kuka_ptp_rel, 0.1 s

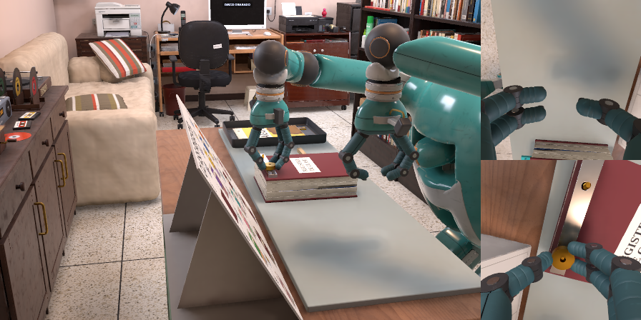R joints 125 32 -66 64 94 -104 -132, 579 2 94, -1 -1 -100, -98 -21 1, 17, tips 0 -17 144, 12 16 145, -12 18 146. L joints 132 86 -79 106 -67 101 47, 469 268 146, -1 1 -100, 100 -10 -1, 30, tips 0 24 129, 12 -23 131, -12 -23 130. Torso joints 358. Base. Camera 932 1011 488, -26 -90 -34, -96 27 0

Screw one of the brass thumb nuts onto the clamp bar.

R: PTP_REL {A1 -0.17, A2 0.14, A3 0.19, A4 0.37, A5 -0.30, A6 -0.05, A7 12.02}
R: GRIP(0.0)
R: SET_thumb({thumb_x 0.0, thumb_y 4.5, thumb_z -3.8})
R: SET_index({index_x 0.0, index_y -3.8, index_z -2.6})
R: SET_middle({middle_x 0.0, middle_y -4.0, middle_z -2.5})
